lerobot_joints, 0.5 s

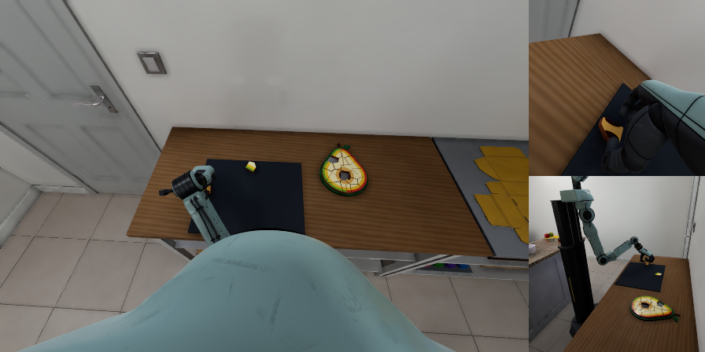R joints -39 7 112 -19 -86 28, 517 283 882, 0 0 -100, 99 10 0, 27, tips 22 24 129, 22 89 130, 8 52 89, -13 49 80. Torso joints 665. Base. Camera 100 5 1632, 55 4 -83, 7 -100 0
{"j1.pos": -38.5, "j2.pos": 6.9, "j3.pos": 111.9, "j4.pos": -19.0, "j5.pos": -86.5, "j6.pos": 28.1, "grip.pos": 24, "thumb_x.pos": 21.9, "thumb_y.pos": 24.1, "thumb_z.pos": 128.5, "index_x.pos": 22.3, "index_y.pos": 88.9, "index_z.pos": 130.1, "middle_x.pos": 8.1, "middle_y.pos": 52.2, "middle_z.pos": 89.3, "ring_x.pos": -13.3, "ring_y.pos": 48.5, "ring_z.pos": 79.8, "t1.pos": 664.6, "forward.pos": 0.0, "left.pos": 0.0, "turn_left.pos": 0.0}

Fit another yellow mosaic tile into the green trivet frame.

{"j1.pos": -38.4, "j2.pos": 6.1, "j3.pos": 110.5, "j4.pos": -19.0, "j5.pos": -84.3, "j6.pos": 28.8, "grip.pos": 18, "thumb_x.pos": 22.0, "thumb_y.pos": 27.9, "thumb_z.pos": 128.5, "index_x.pos": 22.3, "index_y.pos": 85.2, "index_z.pos": 130.1, "middle_x.pos": 7.1, "middle_y.pos": 52.2, "middle_z.pos": 88.9, "ring_x.pos": -13.3, "ring_y.pos": 48.6, "ring_z.pos": 78.4, "t1.pos": 664.6, "forward.pos": 0.1, "left.pos": 0.0, "turn_left.pos": 0.0}
